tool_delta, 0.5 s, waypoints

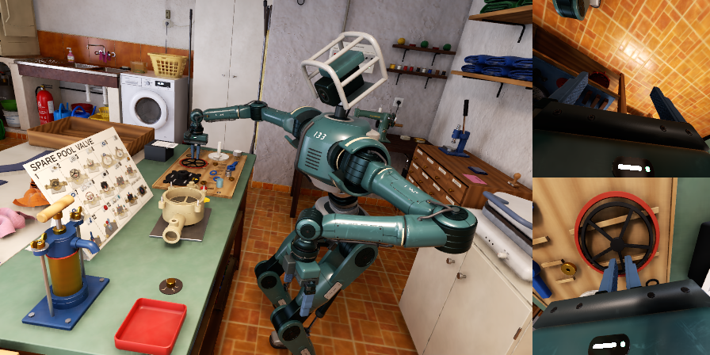R -294 572 1551, -1 100 1, -100 -1 6, 14. L 148 584 652, 0 100 0, 27 0 -96, 110. Base. Camera 1437, 5 38 92, 99 -12 0

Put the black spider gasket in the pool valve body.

R500499513500500500500 L500500500 B500500500
